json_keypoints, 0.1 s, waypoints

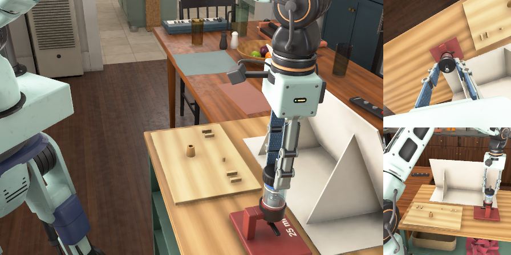R 623 123 167, 0 0 -100, -58 81 0, 46. Base. Camera 770 -431 566, -43 75 -50, 87 50 1
{"arm": {"points": [623.7, 122.6, 287.2, 642.7, 95.8, 167.1, 604.2, 149.9, 167.3]}, "base": [0.0, 0.0, 0.000]}

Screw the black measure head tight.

{"arm": {"points": [623.5, 122.3, 288.3, 646.9, 89.8, 168.2, 599.8, 155.3, 168.4]}, "base": [0.5, -0.4, 0.000]}
